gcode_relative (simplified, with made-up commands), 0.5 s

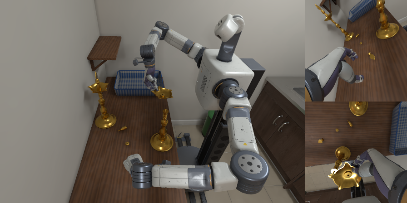R 396 -2 1159, -55 57 -61, 46 -41 -79, 0, tips 14 40 125, 24 52 126, 6 54 125, -10 43 56, -22 42 51. L 499 404 996, 2 -4 -100, -32 94 -4, 62, tips 15 -8 124, 24 -85 126, 6 -86 125, -10 -40 66, -22 -39 59. Base. Camera 476 770 1721, -6 -76 -64, -100 5 4

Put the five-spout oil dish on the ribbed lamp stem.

T1 G91 G1 X-16.5 Y63.3 Z-10.7 A-0.8 B1.4 C-1.5 S0.0
T2 G91 G1 X0.0 Y0.0 Z0.0 A0.0 B0.0 C0.0 S62.2
